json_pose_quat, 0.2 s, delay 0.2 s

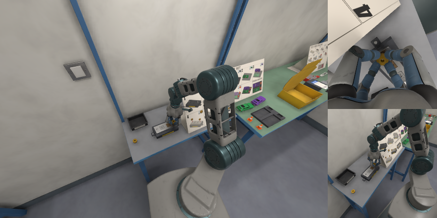R 503 -40 68, 0 0 -100, -35 94 0, 21, tips 0 -20 156, 20 0 156, 0 21 156, -20 0 156. Base. Camera 17 144 759, 66 -15 -74, -23 -97 0
{"arm": {"position": [0.503, -0.040, 0.068], "rotation": [0.001, 0.179, -0.984, 0.001], "gripper": 0.021, "thumb": [0.000, -0.020, 0.156], "index": [0.020, 0.000, 0.156], "middle": [0.000, 0.021, 0.156], "ring": [-0.020, 0.000, 0.156]}, "base": [0.000, 0.000, 0.000]}

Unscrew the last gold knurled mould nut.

{"arm": {"position": [0.503, -0.039, 0.072], "rotation": [0.001, 0.330, -0.944, 0.001], "gripper": 0.007, "thumb": [0.000, -0.008, 0.150], "index": [0.000, 0.000, 0.145], "middle": [0.000, 0.001, 0.146], "ring": [0.001, 0.000, 0.145]}, "base": [0.000, 0.000, 0.001]}
